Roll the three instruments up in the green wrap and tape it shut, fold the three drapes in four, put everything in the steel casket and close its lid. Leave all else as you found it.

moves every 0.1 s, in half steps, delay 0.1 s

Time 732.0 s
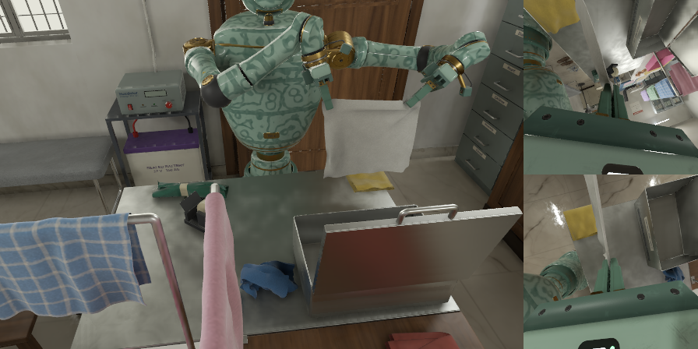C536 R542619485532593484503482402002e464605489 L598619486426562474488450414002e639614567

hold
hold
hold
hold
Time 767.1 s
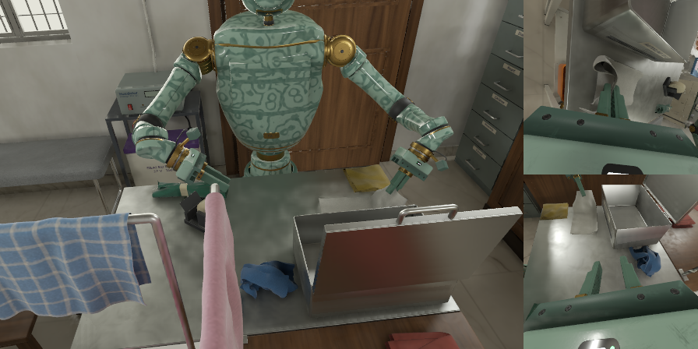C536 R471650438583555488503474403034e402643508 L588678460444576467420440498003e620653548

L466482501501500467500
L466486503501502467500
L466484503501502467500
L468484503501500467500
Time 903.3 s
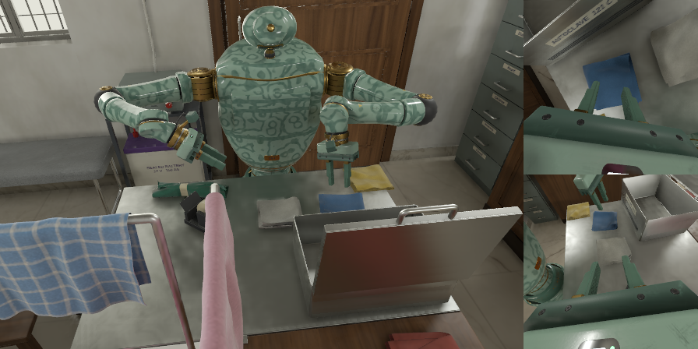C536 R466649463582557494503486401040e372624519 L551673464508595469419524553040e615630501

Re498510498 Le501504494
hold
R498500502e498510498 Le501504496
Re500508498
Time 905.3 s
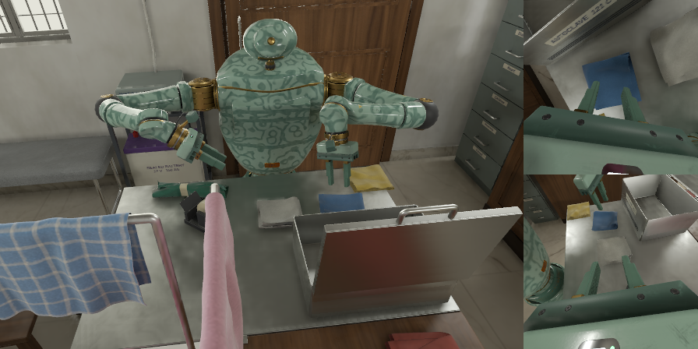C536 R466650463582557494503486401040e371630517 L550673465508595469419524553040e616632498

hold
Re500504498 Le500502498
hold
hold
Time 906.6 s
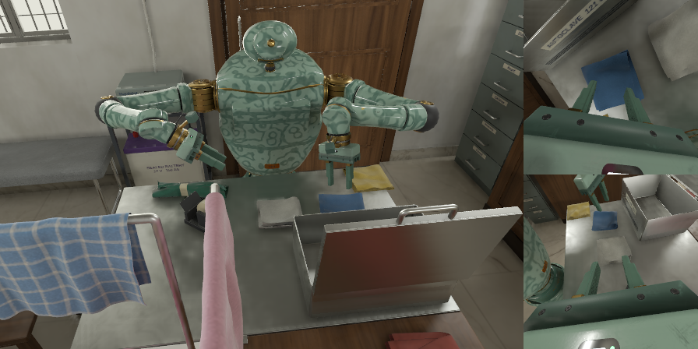C536 R466650463582557494503486401040e371631517 L551674464506596472426523563050e617635499

L512516500512534496500
L512516500512536496506
L514516500510536497500
L514516500510536497505
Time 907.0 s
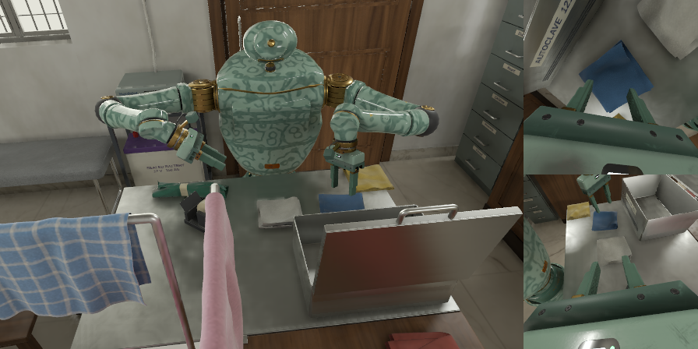C536 R466650463582557494503486401040e371631517 L554678464501598480446518583061e619641502

L514516500512536498500
L514518502512534498503e503526506
L514520500510532497500
L514524500510532497504
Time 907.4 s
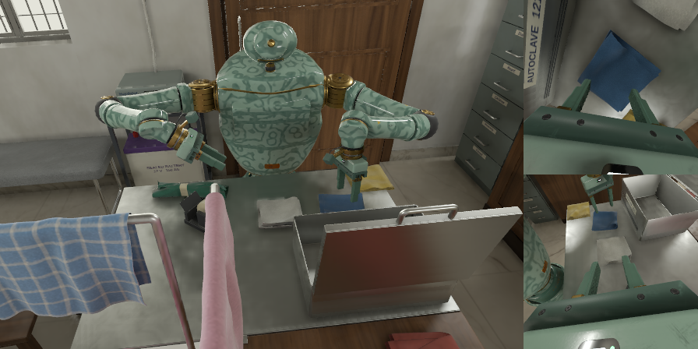C536 R466650463582557494503486401040e371631517 L557682464499599488471511595069e620645503

L512526500510532497500
L514526500510532497503
L514526498510532497500
L512526500508530497500
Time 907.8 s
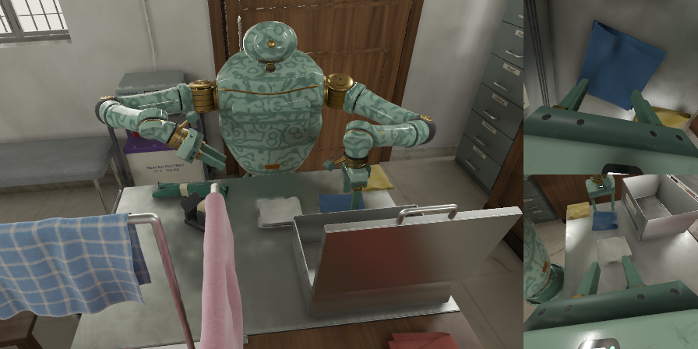C536 R466650463582557494503486401040e371631517 L560688464499600496496504600076e620650504

L508522501506518497500
L504518499
L500516500500500500500
L500514502
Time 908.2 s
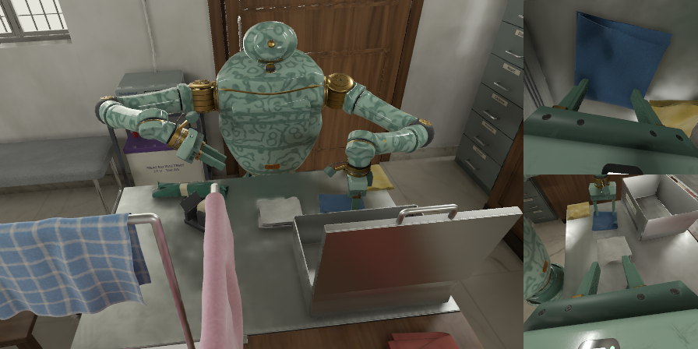C536 R466650463582557494503486401040e371631517 L562692464500600501510499599076e620653505

L500508502
hold
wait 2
L500500500
L500502500
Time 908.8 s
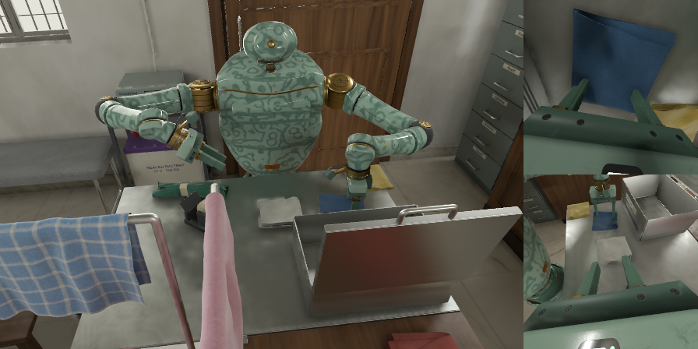C536 R466650463582557494503486401040e371631517 L562695464500600500510500600076e620655505

hold
L498502500
L498502500498500500500
L500504502
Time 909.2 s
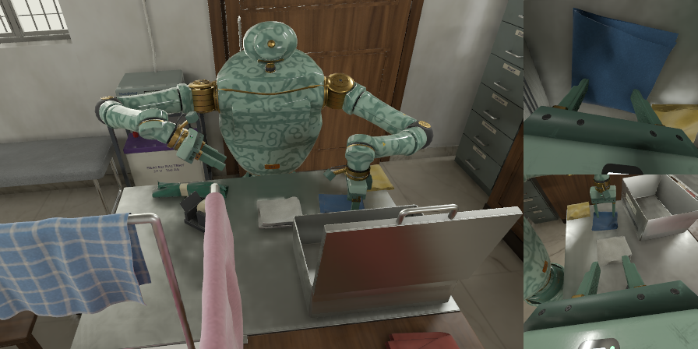C536 R466650463582557494503486401040e371631517 L562696463500600500510500600076e620655505

hold
L504502499
L522502499500496500500
L542502498500492500500
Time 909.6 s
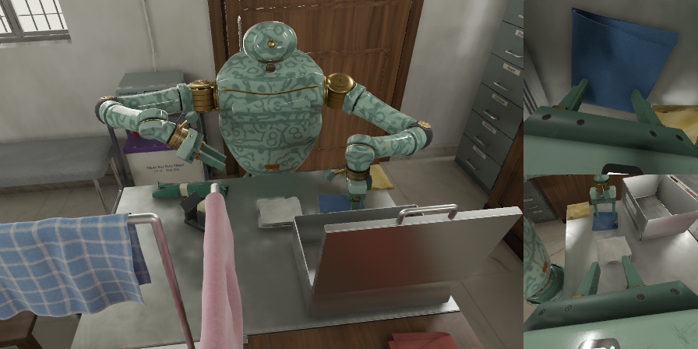C536 R466650463582557494503486401040e371631517 L562696463500600500510500600076e620655505

L560502497500492500500
L570502498500490500500
L574502497498488500500
L576500497498488498500
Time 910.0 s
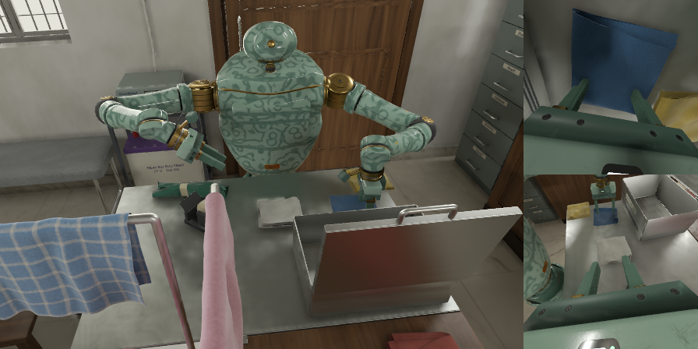C536 R466650463582557494503486401040e371631517 L572696463500600500505500600076e625654512

L577502499500488498500
L573502500500488500500
L560500497498492500500
L542502498498494498500
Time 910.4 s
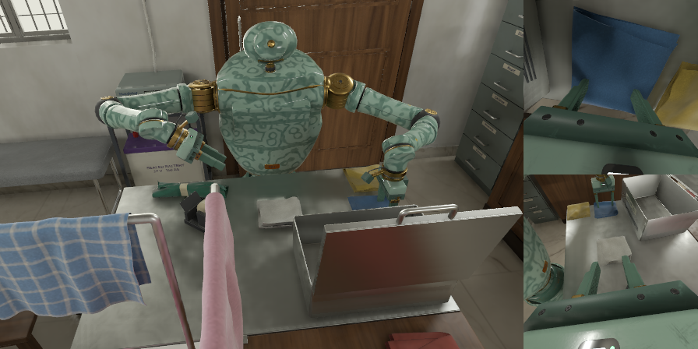C536 R466650463582557494503486401040e371631517 L590696462500600500495500600076e631652521

L524502501
hold
hold
hold
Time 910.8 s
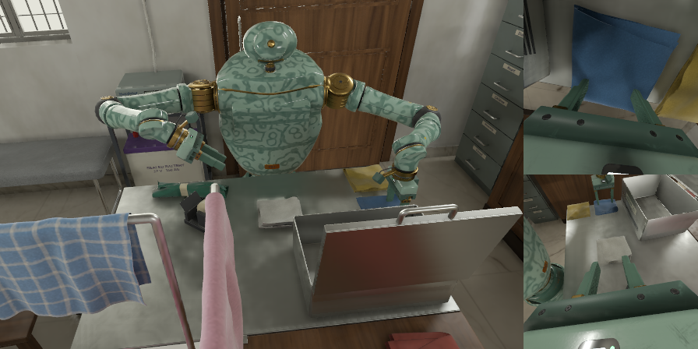C536 R466650463582557494503486401040e371631517 L595696462500600500492500600076e632651524

L504488499503492506495
L510474501506484513500
L512466500506480515495
L510468501508480515500
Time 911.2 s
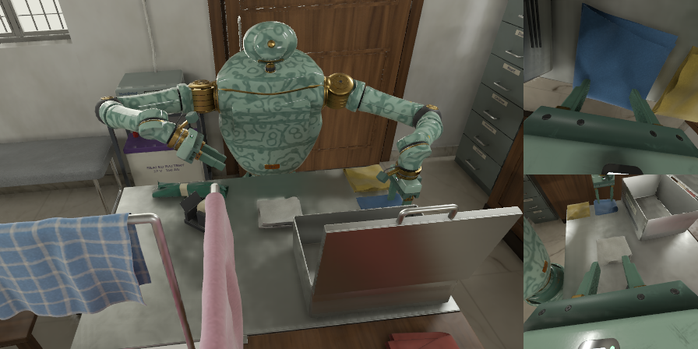C536 R466650463582557494503486401040e371631517 L596694462495600502486497599071e633650524

L510480501511476517496
L514492502511472521500
L515496504511470523497
L515494504511470523494
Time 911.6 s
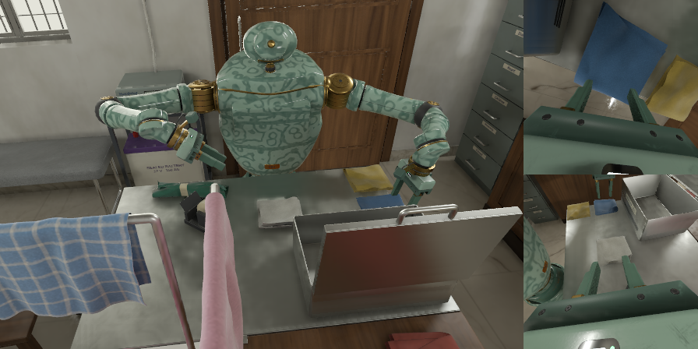C536 R466650463582557494503486401040e371631517 L599689462481598507469487594063e634647525

L514494502511470523500
L514496500511470523500
L514496500511470523500
L514494500511470521495
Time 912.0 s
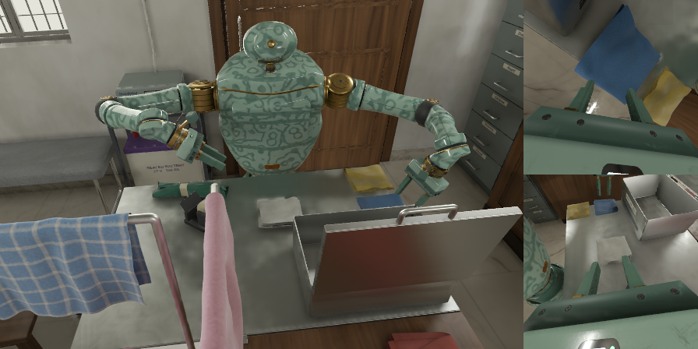C536 R466650463582557494503486401040e371631517 L602688462463592510452472583057e635647528

L514494500511470521500
L514494500511470523500
L516494500511472523500
L514496500511472523495
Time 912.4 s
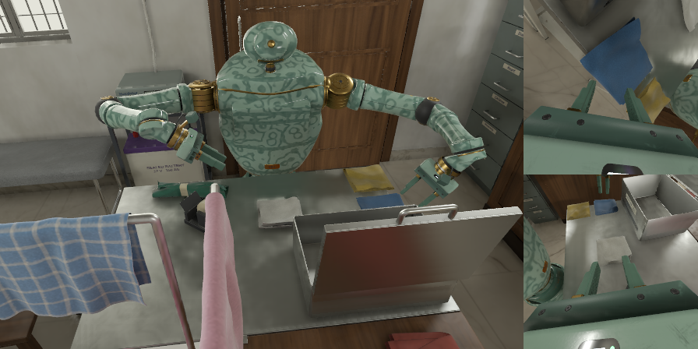C536 R466650463582557494503486401040e371631517 L605687462446584507441456568052e636646530

L510502501511470523500
L506506501511470523500
L505510503513470520500
L504510501513470520497e503516520
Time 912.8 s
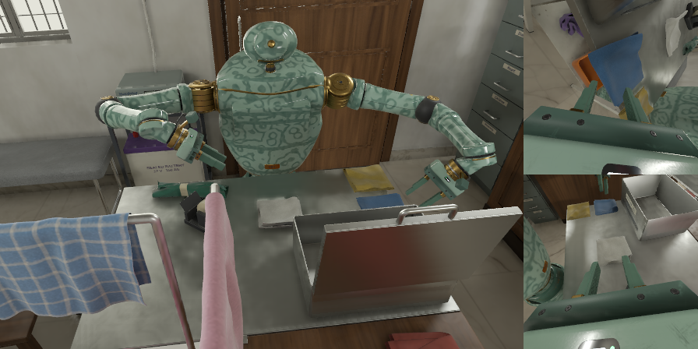C536 R466650463582557494503486401040e371631517 L608688462432573500437440549047e637646534

L504510499511470523500e499536520
L506510499511470523500e496546525
L506510501511470523500e495544523
L506510501511472523496e495538523
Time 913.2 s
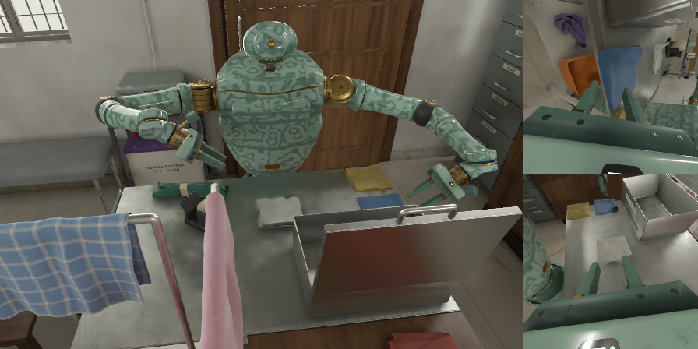C536 R466650463582557494503486401040e371631517 L609690462422561490438426528045e637653538

L506510501511472523500e496536525
L508510499511470523500e494534527
L508510499511470523500e492532531
L506510499511472521500e494528527
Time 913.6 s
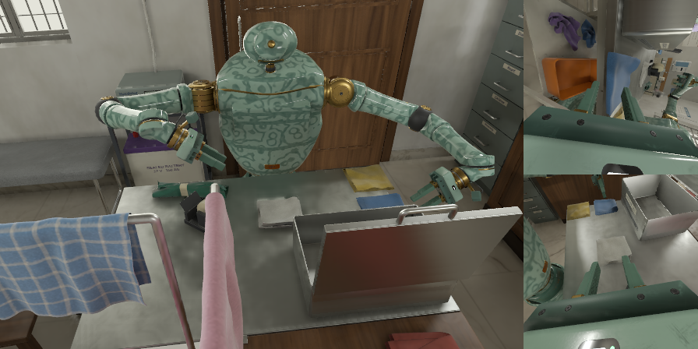C536 R466650463582557494503486401040e371631517 L611692461416549476448415508041e636661544

L494512499506484511500e493526519
L484512500501496504497e491522509
L478512501e490522503
L478512501500500500500e490524503
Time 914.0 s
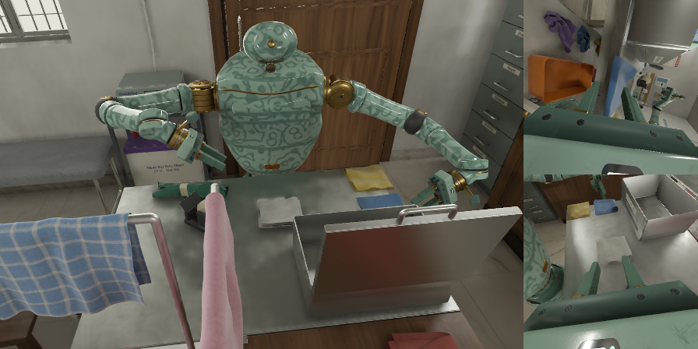C536 R466650463582557494503486401040e371631517 L610695461415542467456410497037e634666548

L476508499e488526504
L471500498e488526502
L469498498e490520503
L472498500500500500495e494512503
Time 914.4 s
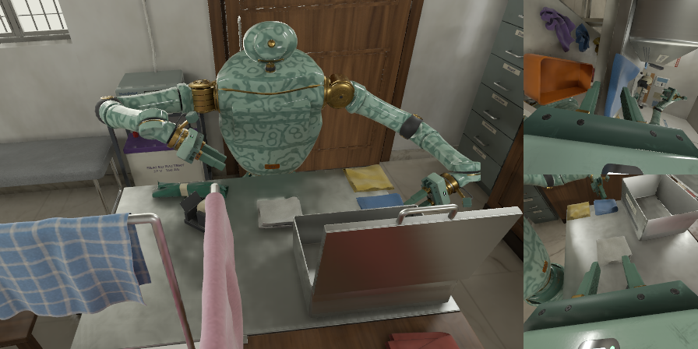C536 R466650463582557494503486401040e371631517 L605697461415542467456410497038e632672549

L484498500
L494496501500500500495
hold
L500496500500500500495
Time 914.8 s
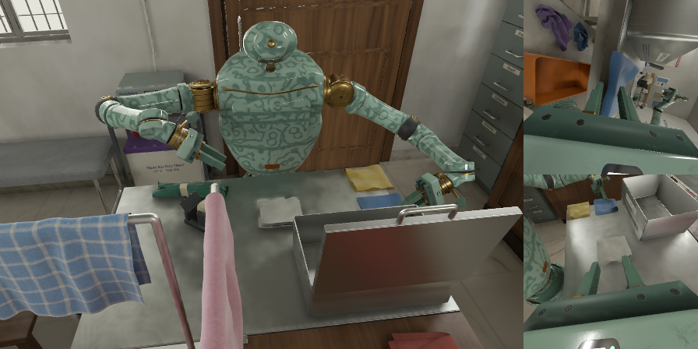C536 R466650463582557494503486401040e371631517 L601696461415542467456410497027e631673549

hold
L500498502500500500495
hold
L500498500500500500495
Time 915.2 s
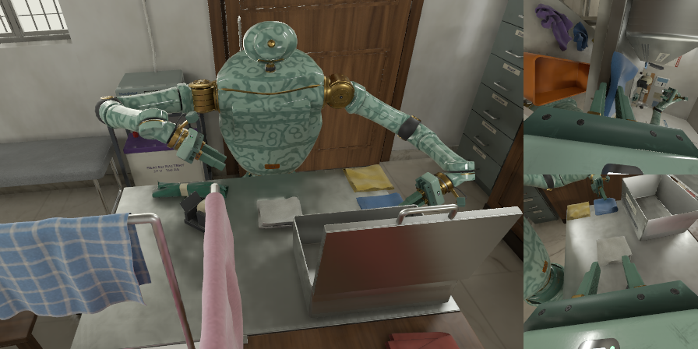C536 R466650463582557494503486401040e371631517 L601696461416543467456410497017e631673549

hold
L500500502500500500496
L500500502
L500498500500500500497
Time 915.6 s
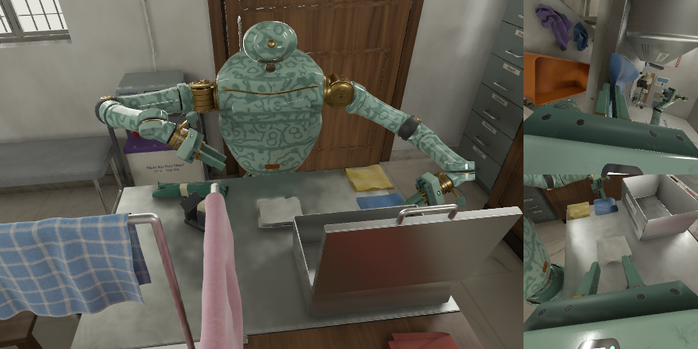C536 R466650463582557494503486401040e371631517 L601696461416543468456410497007e631673549

hold
L500502502
hold
hold
L496488501499500496500
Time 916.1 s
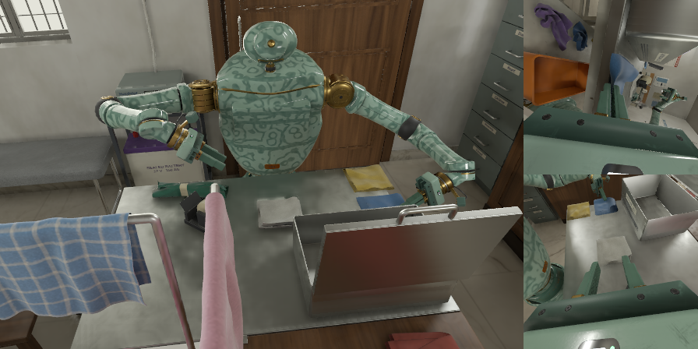C536 R466650463582557494503486401040e371631517 L601696461415542467457410497004e631673549

L492474501499500494500
L492468503501500494500
L492466503501500494500
L492466503499500494500
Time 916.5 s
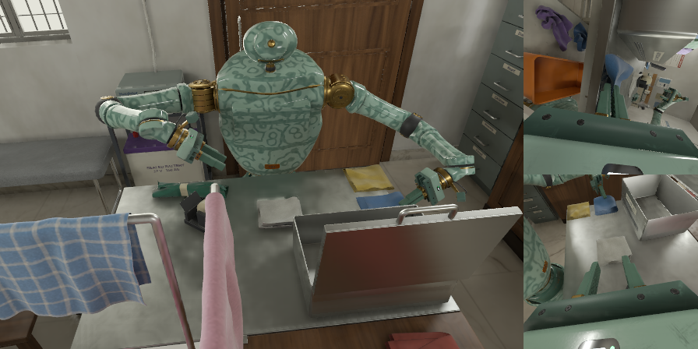C536 R466650463582557494503486401040e371631517 L599691461417545467454412496003e633670550

L490466501499500494500
L484462502501502490500
L478456501502502484500
L474452502501500482500
